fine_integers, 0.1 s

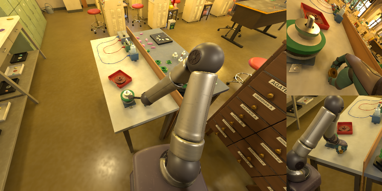R 501 60 17, 0 0 -100, 98 -22 0, 28, tips 15 25 124, 24 67 125, 6 69 125, -10 40 61, -21 40 55. Camera 17 144 733, 61 -8 -79, -13 -99 0
50077,5966,1681,-24502,-19661,-41,2770,1532,2530,12445,2395,6737,12535,636,6861,12526,-994,4042,6063,-2117,3967,5471

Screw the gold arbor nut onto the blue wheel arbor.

50064,5945,1960,-24502,-19661,-40,1310,1669,3798,12153,2293,6093,12367,622,6205,12331,-995,4093,5790,-2108,4006,5304
